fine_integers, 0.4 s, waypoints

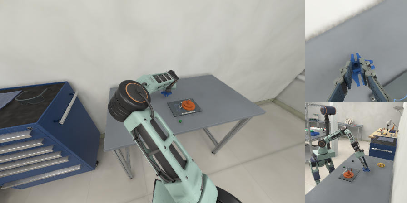R 701 218 89, 66 12 -74, 18 -98 1, 20. Base. Head 15 42. Camera 1 156 575, 72 19 -66, 25 -97 0
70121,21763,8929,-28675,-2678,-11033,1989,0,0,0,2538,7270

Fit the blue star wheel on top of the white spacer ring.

65033,15458,12716,-29557,798,-11381,12,-6,9,3,2533,7271
